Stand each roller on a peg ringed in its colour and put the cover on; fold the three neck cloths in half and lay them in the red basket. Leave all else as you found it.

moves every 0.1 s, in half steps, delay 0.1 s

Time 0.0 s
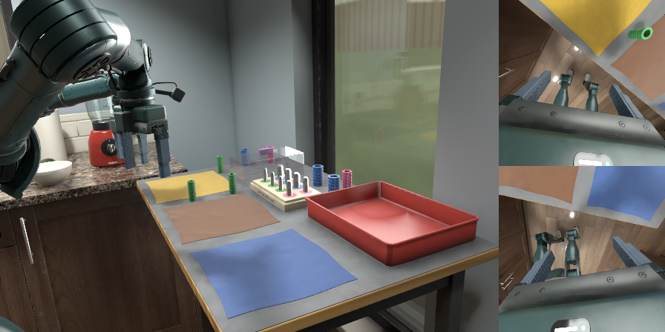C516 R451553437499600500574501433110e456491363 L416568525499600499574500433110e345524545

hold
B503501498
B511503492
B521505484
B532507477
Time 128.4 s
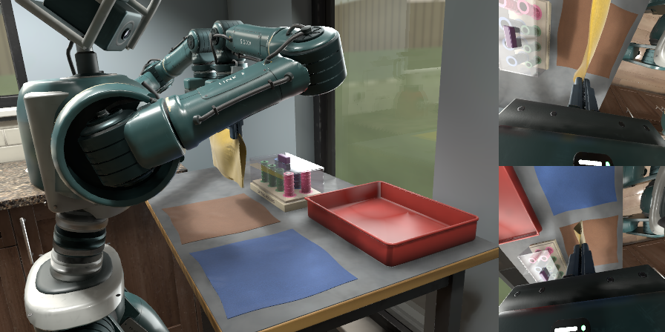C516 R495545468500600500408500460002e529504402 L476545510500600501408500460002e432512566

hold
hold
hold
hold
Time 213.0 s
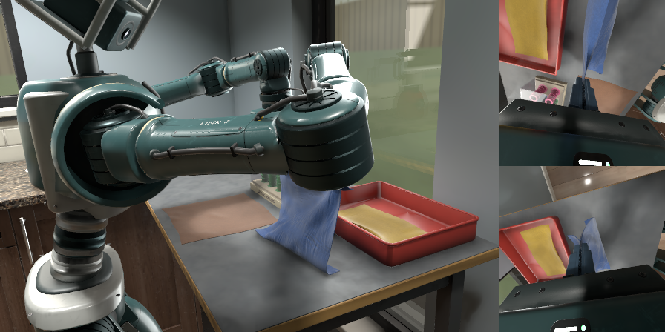C516 R540558421507600503409508459002e523521346 L521559463508600504409509460002e481514526

R510438505503500492500 L512436505503500494500
R512438505503500494500e501472510 L515438507503500494500
R517438507503500494500e501470512 L517438507503500492500
R517442507503500492500e501472514 L517442509503500492500
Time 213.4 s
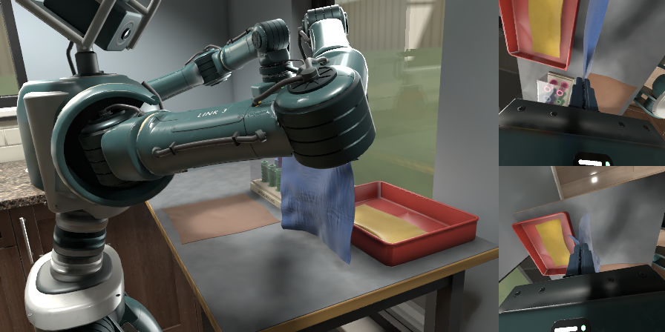C516 R543544422512599506410514459002e523516348 L523545464513599506409514460002e480506524

R517448509503500492500e499470510 L517448507503500492500
R515458507503500494500e495468507 L515458507503500494500e489464491
R512468505501500494500e496476504 L510468505502500496500e483460493
R508478503502500496500 L506478503502500496500
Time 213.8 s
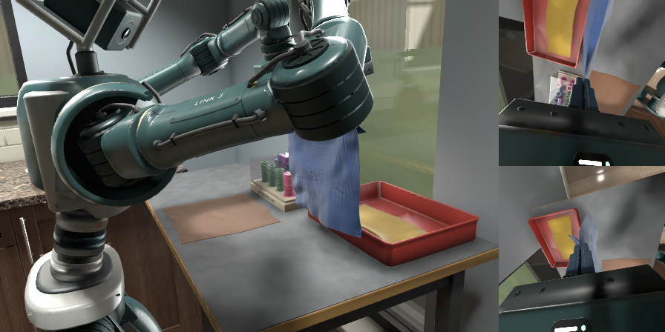C516 R546534423518598508410519460002e523509351 L527534466518598509410520461002e478499522

R504486502 L506486503
hold
hold
hold
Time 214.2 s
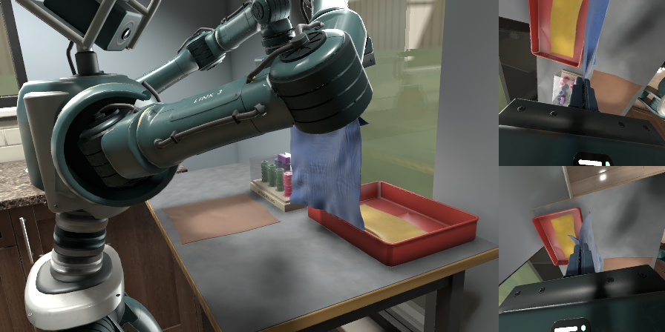C516 R547531424519598509411521460002e523508351 L528531466519598509410521461002e477495521

hold
hold
hold
hold
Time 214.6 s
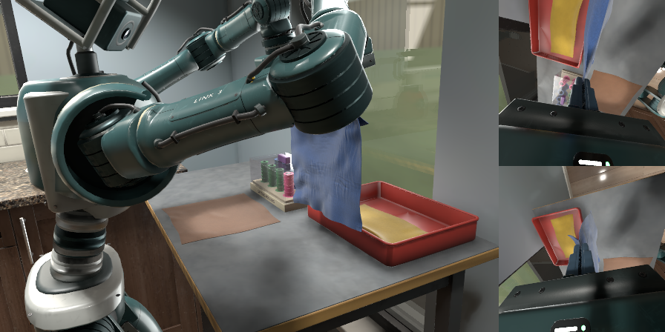C516 R547531424519598509411521460002e523508351 L528532466519598509410521461002e477495521

hold
hold
hold
hold
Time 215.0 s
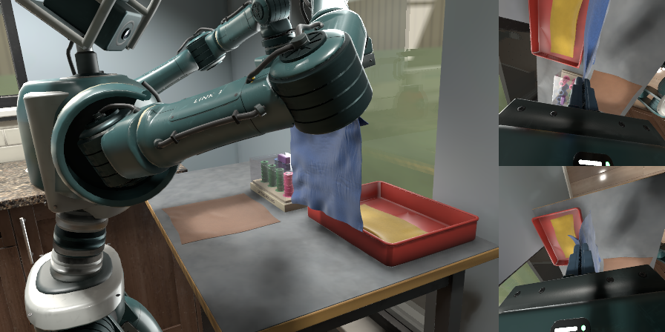C516 R547531424519598509411521460002e523508351 L528532466519598509410521461002e477495521

hold
hold
hold
hold
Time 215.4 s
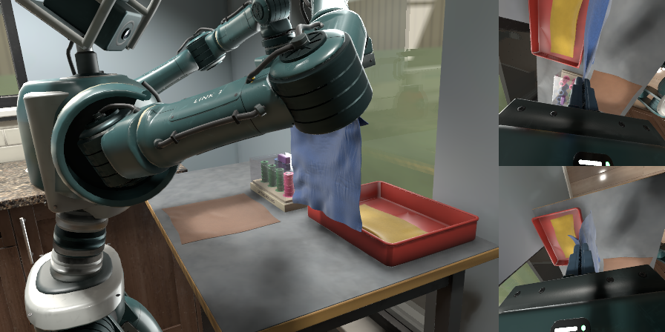C516 R547531424519598509411521460002e523508351 L528532466519598509410521461002e477495521

hold
hold
hold
hold
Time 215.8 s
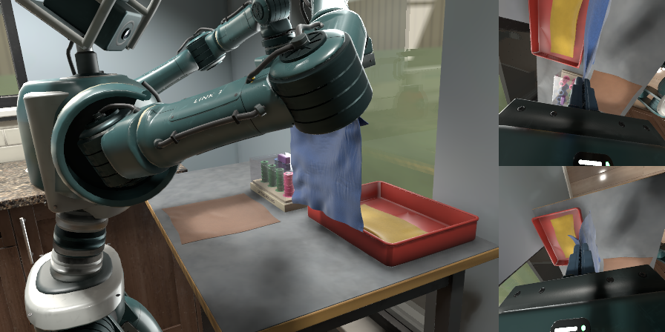C516 R547531424519598509411521460002e523508351 L528532466519598509410521461002e477495521

hold
hold
hold
hold
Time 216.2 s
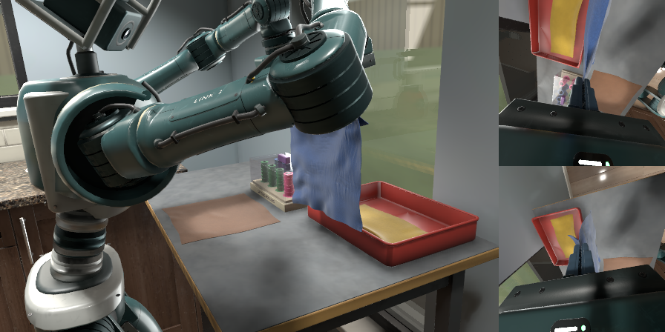C516 R547531424519598509411521460002e523508351 L528532466519598509410521461002e477495521

hold
hold
hold
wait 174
R504500502500500498500 L504498502
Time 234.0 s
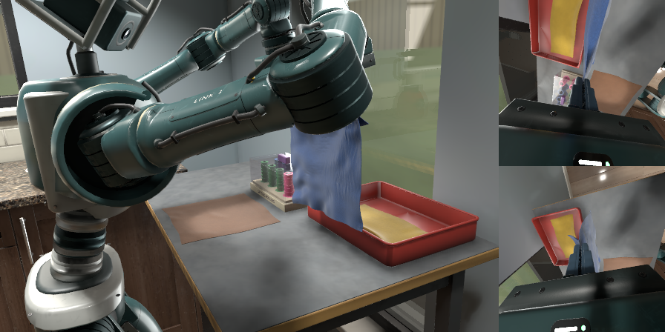C516 R547531424519598509411521460002e523508351 L528532466519598509410521461002e477495521

R508500503 L508498503502500498500
R515500507502500496500 L517496509502500496500
R523498510 L525494512501500494500
R533498515503500494500 L533492515503500494500
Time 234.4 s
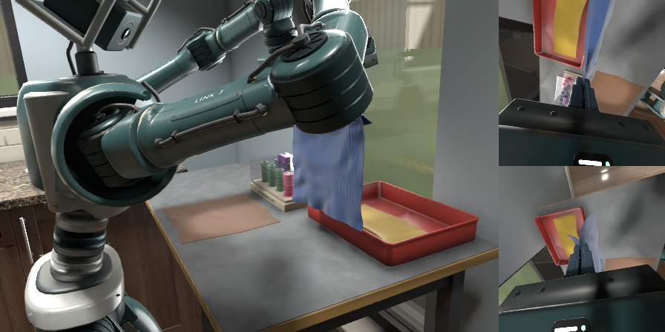C516 R550531425521597509411523460002e523508352 L531531467521597510411523461002e477495521

R542498520503500492500 L542490518505500492500
R550500522505500490500 L548490522505500490500
R554500523505500490500 L550492526503500490500
R554502523505500490500 L552496526505500490500
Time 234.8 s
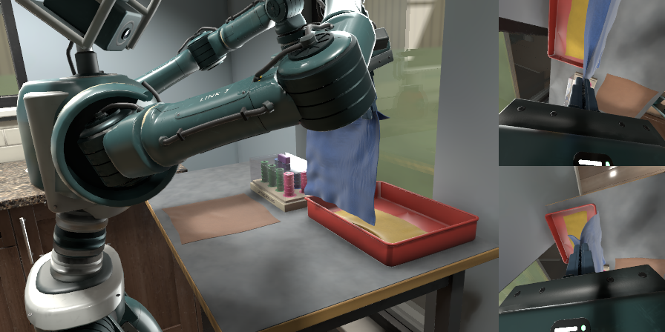C516 R559531429526596512413529461002e525508356 L540529472527596512412530462002e478495519

R554504523505500488500 L554498525505500490500e505498486
R554506523505502488500 L554500523505500490500
R552506524503502490500 L552500526505500490500
R552508524503500490500 L552504526505500490500
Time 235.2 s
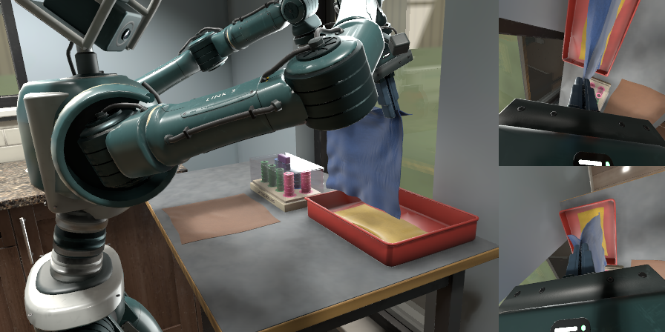C516 R571532435534593515415537462002e527509360 L552529477534593515415537463002e479496516

R554508523505500490500 L552506526505500490500
R554510521505500490500 L554508523505500490500
R552514522505500490500e508502521 L552512524505500490500
R552518522503500490500 L550516526505500490500
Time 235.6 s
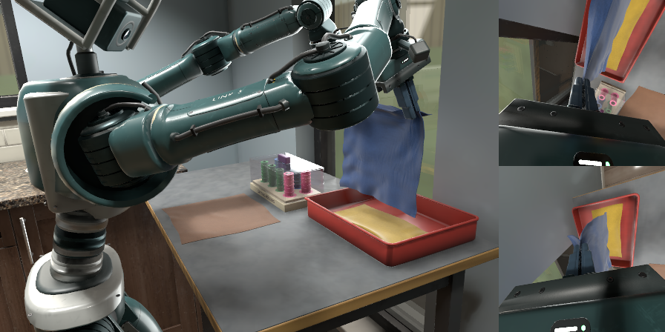C516 R583534440540590518418544463002e529510366 L564530482540590519418544464002e481499513

R548520522503500490500 L548520524503500490500
R544524520503502492500 L544524522503498490500
R542526518503500492500 L540524521503500492500
R535524515503500492500 L534522517503500494500
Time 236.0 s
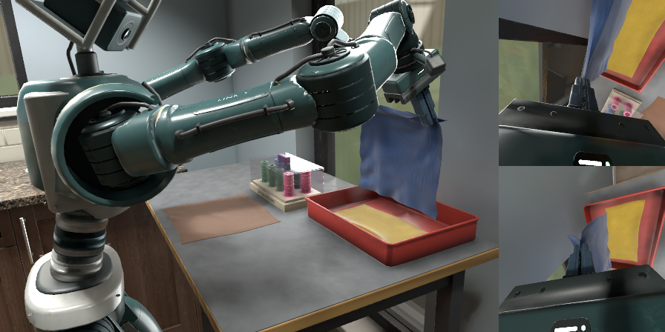C516 R593539445546587521421550465002e531512371 L574535487546586521421551465002e484503510

R529522513 L529520515503500494500
R523516510502502496500 L523518512
R517514507502500496500 L517514511502500498500
R510510503 L511508507
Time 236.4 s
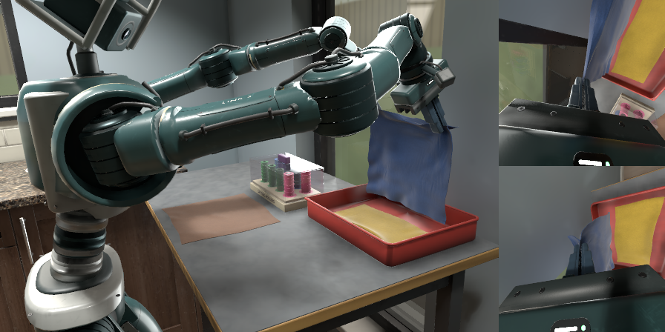C516 R599543448549584522423554466002e532514374 L580539490549584522423554466002e485506507

R506504501 L506504503500500498500
R504500500500502498500
R502500500
hold
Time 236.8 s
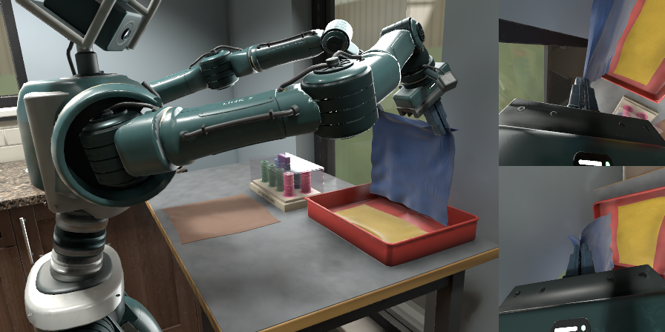C516 R601544448550584522424555466002e533515375 L581540491550584522423555467002e486508506

R500500498500500500500
hold
hold
hold
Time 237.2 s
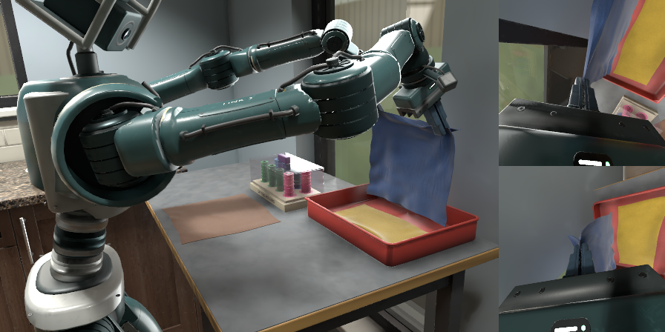C516 R601544448550584523424555466002e533515375 L581540490550584522423555467002e486508507

hold
hold
hold
hold
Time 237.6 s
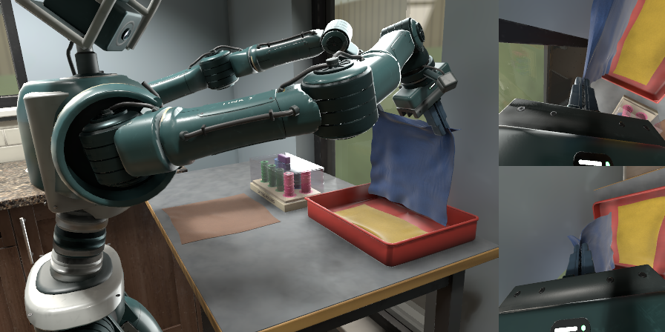C516 R601544448550584523424555466002e533515375 L581540490550584522423555467002e486508507

hold
hold
hold
hold
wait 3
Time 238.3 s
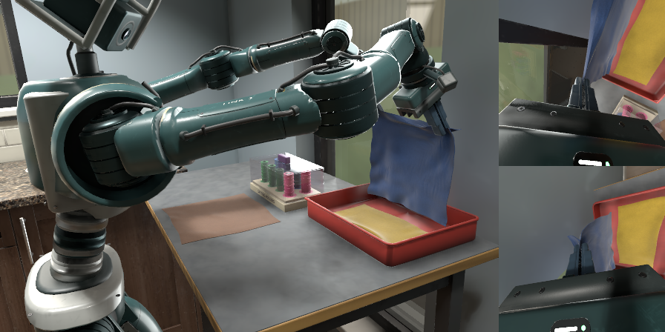C516 R601544448550584523424555466002e533515375 L581540490550584522423555467002e486508507

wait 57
R500502498 L498504500
R498506498 L498510500
R496514496 L496518498e499496508
R493522495498500502500 L494524497500498502500e497500508
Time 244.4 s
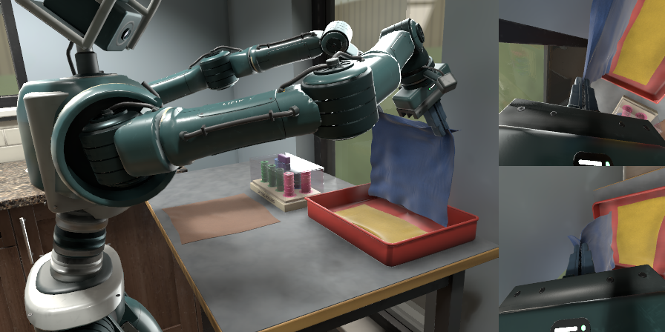C516 R600545448550584523424555466002e533515374 L581541490550584522423555467002e486508507

R489528493498500504500 L490528495
R487532491 L485534493498500504500
R483532491498500504500 L481532492498500504500
R479530490496500504500 L477530492498500504500
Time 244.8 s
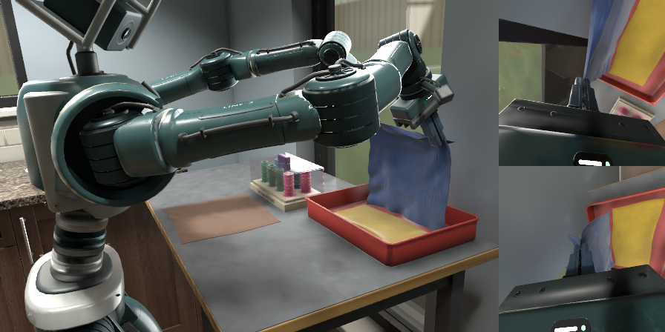C516 R598551447548585522423553465002e533518372 L579547489548585522422553466002e486509510

R475530488496502504500 L475528490498500504500
R475528488498500504500 L475528490498500504500
R475526486498500504500 L475526488498500504500
R475526486498500504500 L475526488498500504500
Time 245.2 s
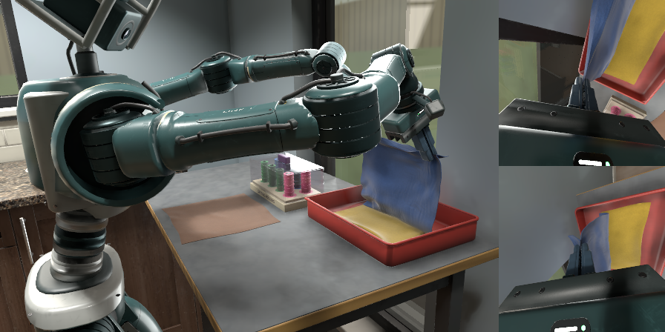C516 R593557445545587521421550465002e532520368 L574554487546586521421550465002e485511515

R475526488496500504500 L473526490499500506500
R473526488496500504500 L473526490499500506500
R473526488498500504500 L473524488498500504500
R475524486498500504500 L473524488498500504500
